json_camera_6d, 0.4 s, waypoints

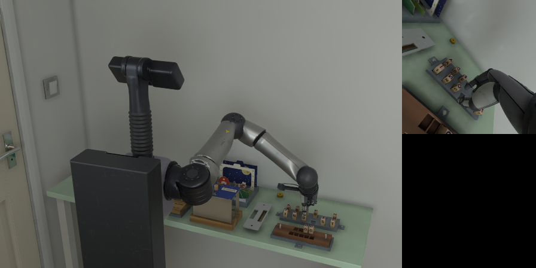R 373 270 1633, 1 93 36, 42 -33 84, 11, tips 13 23 105, 12 56 105, 5 36 62, -8 34 55. Base. Camera 917, -1 -93 -36
{"arm": {"position": [0.373, 0.270, 1.633], "rotation": [-0.907, -0.144, 0.395, 0.420, -0.331, 0.845], "gripper": 0.011, "thumb": [0.013, 0.023, 0.105], "index": [0.012, 0.056, 0.105], "middle": [0.005, 0.036, 0.062], "ring": [-0.008, 0.034, 0.055]}, "base": [0.000, 0.000, 0.000]}

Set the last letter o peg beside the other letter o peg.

{"arm": {"position": [0.376, 0.288, 1.666], "rotation": [-0.910, -0.142, 0.390, 0.415, -0.334, 0.846], "gripper": 0.010, "thumb": [0.012, 0.022, 0.105], "index": [0.012, 0.056, 0.105], "middle": [0.006, 0.037, 0.062], "ring": [-0.008, 0.034, 0.055]}, "base": [0.000, 0.000, 0.000]}
